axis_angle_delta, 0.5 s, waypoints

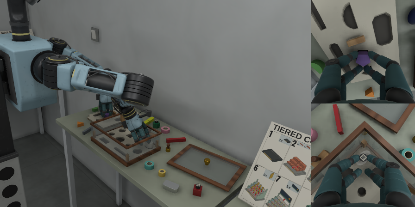R 418 -296 48, 33 -33 -88, -71 -71 0, 14, tips 19 -15 131, 19 16 131, -19 11 129, -19 -11 130. L 457 64 31, 0 0 -100, -33 -95 0, 19, tips 19 17 131, 19 -18 131, -19 -9 128, -19 8 128. Base. Camera -318 -1092 704, 65 65 -40, 72 -69 4

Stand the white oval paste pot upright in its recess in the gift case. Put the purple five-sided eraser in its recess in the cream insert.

right position: 0.0 0.0 -0.9; rotation: 0.74 -0.10 -0.66 0.4; gripper: 1.5; thumb: 0.0 -0.1 0.0; index: 0.0 0.1 0.0; middle: 0.0 0.1 0.0; ring: 0.0 -0.1 0.0
left position: 0.0 0.0 -0.5; rotation: 0.00 -0.93 0.37 0.1; gripper: 1.9; thumb: 0.0 0.1 0.0; index: 0.0 -0.1 0.0; middle: 0.0 -0.1 0.0; ring: 0.0 0.0 0.0
base: 0.1 0.0 0.0
